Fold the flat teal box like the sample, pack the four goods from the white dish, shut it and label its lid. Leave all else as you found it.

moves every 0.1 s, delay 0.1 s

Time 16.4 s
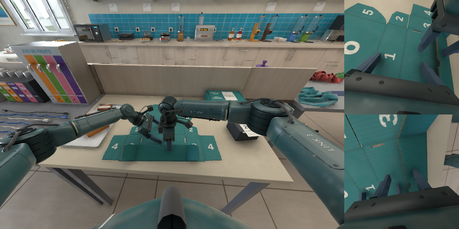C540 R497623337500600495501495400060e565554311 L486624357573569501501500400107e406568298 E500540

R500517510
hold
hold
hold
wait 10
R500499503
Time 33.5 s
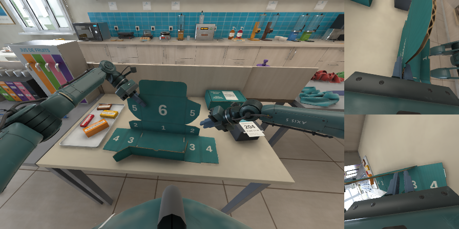C540 R537605352443572539574566485013e620545279 L468585365569570481487486402002e412555303 E500540

R491530526502497500500
R484540510 L500500500
R485531491
R490514477501500500500
R491504471
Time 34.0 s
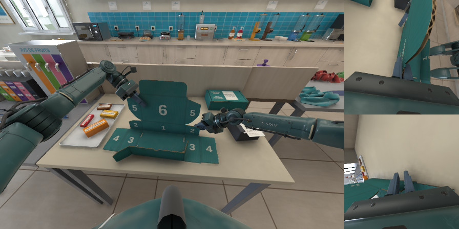C540 R532620358441571539574567490013e612554286 L468585365569570481487486402002e412555303 E500540

R489501471e506493495
R483501475
R477501479
R472501486
R470501494
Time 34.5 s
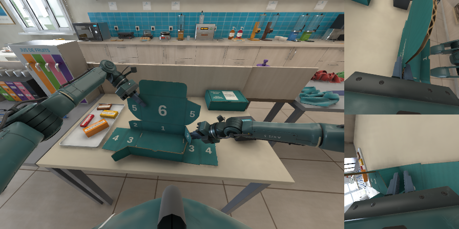C540 R523620345441570539574567490013e614553285 L468585365568571480486486402002e413554304 E500540

R469500503
R470499510
R475499518500500500500
R483497520
R500483504498499499500
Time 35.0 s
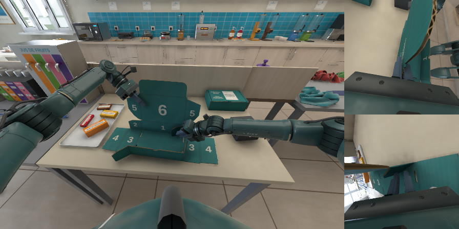C540 R508620350441571539574567490013e604557293 L468585365568571481487486402002e412554304 E500540

R518469485497498497500
R531468476496497497500e530472480
R537475474495496497500e532476474
R542484474495497497500e531485469
R546491475495497497500e530491465
